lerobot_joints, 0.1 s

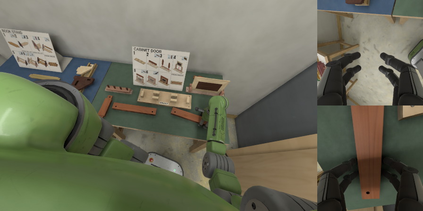R joints -6 -6 38 62 38 -115 43, 490 -153 17, 0 0 -100, 100 1 0, 63, tips 18 -40 147, 18 39 146, -18 39 146, -18 -39 146. L joints 85 -28 57 92 124 122 158, 57 607 194, -20 38 -90, 30 -85 -43, 45, tips 18 31 146, 18 -30 146, -18 -30 146, -18 30 146. Torso joints 789. Base. Head 22 62. Camera 92 25 817, 44 17 -88, 37 -93 0
{"right_j1.pos": -5.9, "right_j2.pos": -5.6, "right_j3.pos": 37.8, "right_j4.pos": 61.5, "right_j5.pos": 38.2, "right_j6.pos": -114.7, "right_j7.pos": 43.1, "right_grip.pos": 50, "right_thumb_x.pos": 18.4, "right_thumb_y.pos": -39.9, "right_thumb_z.pos": 146.7, "right_index_x.pos": 18.4, "right_index_y.pos": 39.5, "right_index_z.pos": 146.5, "right_middle_x.pos": -18.4, "right_middle_y.pos": 39.4, "right_middle_z.pos": 146.3, "right_ring_x.pos": -18.4, "right_ring_y.pos": -39.5, "right_ring_z.pos": 146.3, "left_j1.pos": 85.1, "left_j2.pos": -28.4, "left_j3.pos": 57.3, "left_j4.pos": 91.6, "left_j5.pos": 124.5, "left_j6.pos": 121.7, "left_j7.pos": 158.4, "left_grip.pos": 36, "left_thumb_x.pos": 18.4, "left_thumb_y.pos": 30.8, "left_thumb_z.pos": 146.5, "left_index_x.pos": 18.4, "left_index_y.pos": -30.4, "left_index_z.pos": 146.3, "left_middle_x.pos": -18.4, "left_middle_y.pos": -30.4, "left_middle_z.pos": 146.3, "left_ring_x.pos": -18.4, "left_ring_y.pos": 30.4, "left_ring_z.pos": 146.3, "t1.pos": 788.9, "forward.pos": 0.0, "left.pos": 0.0, "turn_left.pos": 0.0, "pan.pos": 21.5, "tilt.pos": 61.9}

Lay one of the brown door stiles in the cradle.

{"right_j1.pos": -6.0, "right_j2.pos": -5.6, "right_j3.pos": 37.7, "right_j4.pos": 61.5, "right_j5.pos": 38.1, "right_j6.pos": -114.5, "right_j7.pos": 43.0, "right_grip.pos": 50, "right_thumb_x.pos": 18.4, "right_thumb_y.pos": -38.6, "right_thumb_z.pos": 146.7, "right_index_x.pos": 18.4, "right_index_y.pos": 38.2, "right_index_z.pos": 146.5, "right_middle_x.pos": -18.4, "right_middle_y.pos": 38.1, "right_middle_z.pos": 146.3, "right_ring_x.pos": -18.4, "right_ring_y.pos": -38.2, "right_ring_z.pos": 146.3, "left_j1.pos": 85.1, "left_j2.pos": -28.4, "left_j3.pos": 57.3, "left_j4.pos": 91.6, "left_j5.pos": 124.5, "left_j6.pos": 121.7, "left_j7.pos": 158.4, "left_grip.pos": 36, "left_thumb_x.pos": 18.4, "left_thumb_y.pos": 31.1, "left_thumb_z.pos": 147.0, "left_index_x.pos": 18.4, "left_index_y.pos": -31.0, "left_index_z.pos": 145.8, "left_middle_x.pos": -18.4, "left_middle_y.pos": -31.0, "left_middle_z.pos": 145.8, "left_ring_x.pos": -18.4, "left_ring_y.pos": 30.9, "left_ring_z.pos": 145.8, "t1.pos": 788.9, "forward.pos": -0.1, "left.pos": 0.1, "turn_left.pos": 0.0, "pan.pos": 21.5, "tilt.pos": 61.9}
